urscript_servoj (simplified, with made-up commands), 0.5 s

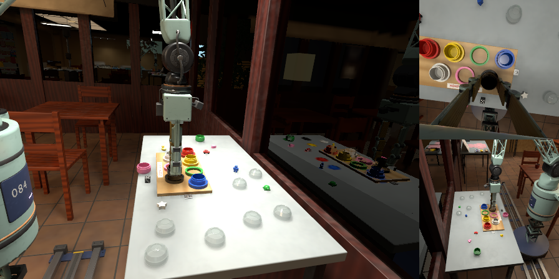R joints -8 38 136 4 6 4, 555 75 58, 0 1 -100, 0 -100 -1, 48. Torso joints 220. Base. Camera 487 -642 385, 23 92 -31, 97 -22 7
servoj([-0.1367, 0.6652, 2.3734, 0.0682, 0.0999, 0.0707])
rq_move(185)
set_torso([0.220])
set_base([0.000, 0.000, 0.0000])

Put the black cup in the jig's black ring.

servoj([-0.1436, 0.6957, 2.3687, -0.0427, 0.0777, 0.1867])
rq_move(190)
set_base([0.000, 0.000, -0.0001])
